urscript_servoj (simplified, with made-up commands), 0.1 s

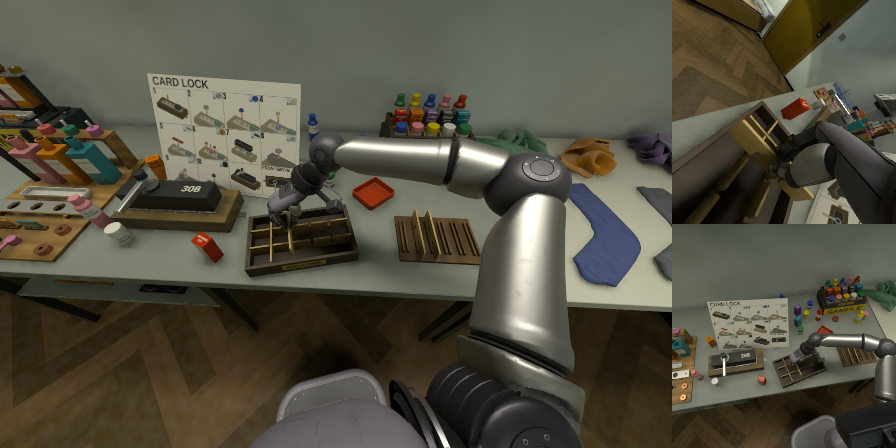R joints 113 38 70 100 -50 -50 -40, 465 19 77, 1 2 -100, 5 100 2, 0, tips 13 33 104, 20 44 105, 5 44 105, -8 32 49. Torso joints 626. Base. Head -13 52. Camera 125 -18 492, 60 -13 -78, -22 -98 0
servoj([1.9772, 0.6661, 1.2229, 1.7436, -0.8728, -0.8785, -0.6896])
rq_move(255)
set_thumb([0.013, 0.033, 0.104])
set_index([0.020, 0.044, 0.105])
set_middle([0.005, 0.044, 0.105])
set_ring([-0.008, 0.032, 0.049])
set_torso([0.626])
set_base([0.000, 0.000, 0.0000])
set_head([-0.2203, 0.9014])

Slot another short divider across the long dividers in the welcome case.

servoj([1.9540, 0.6842, 1.2223, 1.7558, -0.8716, -0.8400, -0.7010])
set_thumb([0.016, 0.060, 0.091])
set_index([0.016, 0.028, 0.098])
set_middle([0.004, 0.032, 0.098])
set_ring([-0.008, 0.032, 0.050])
set_base([0.000, 0.000, 0.0001])
